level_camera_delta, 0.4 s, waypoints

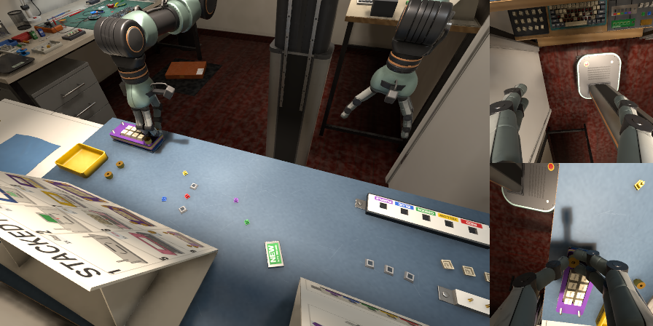R -255 424 513, 0 100 0, -13 0 -99, 6, tips 0 -12 145, 12 11 146, -12 11 147. L 322 409 500, 0 100 1, -87 -1 49, 126, tips 0 75 145, 12 -74 147, -12 -74 147. Base. Camera 471, -2 75 67, 100 3 0

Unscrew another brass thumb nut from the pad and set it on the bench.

R497500500500394500494t500513494i500491496m500489496 L500500500 B500500500
